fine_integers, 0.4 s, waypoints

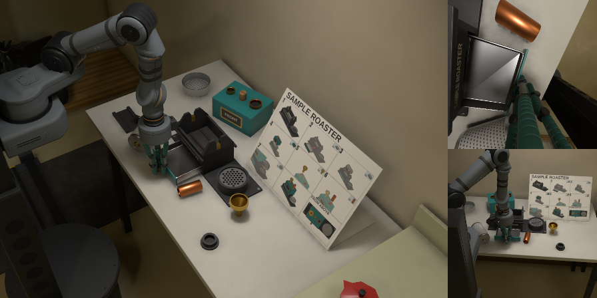R 373 -190 30, -4 -8 -100, -49 -87 9, 18. Base. Camera -123 -1347 1368, 38 59 -71, 84 -54 0
37256,-19032,2974,29573,-7741,-337,1839,0,0,0

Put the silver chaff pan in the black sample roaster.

41346,-19056,2853,29584,-7770,-70,36,-3,-10,0
